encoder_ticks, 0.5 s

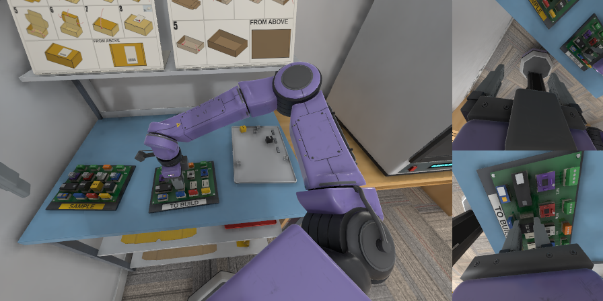R joints 119 30 57 105 88 80 -22, 470 -96 57, 0 0 -100, 90 -44 0, 27. L joints 153 43 54 100 -8 -118 84, 441 210 309, 0 0 -100, 0 -100 0, 94. Torso joints 656. Base. Head -35 48. Camera 115 -46 571, 55 -39 -74, -58 -82 0
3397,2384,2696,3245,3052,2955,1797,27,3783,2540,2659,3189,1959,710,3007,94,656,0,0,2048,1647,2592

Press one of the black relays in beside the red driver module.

3368,2373,2687,3235,3040,2929,1811,0,3779,2537,2659,3184,1958,711,3004,94,656,0,0,2048,1647,2592
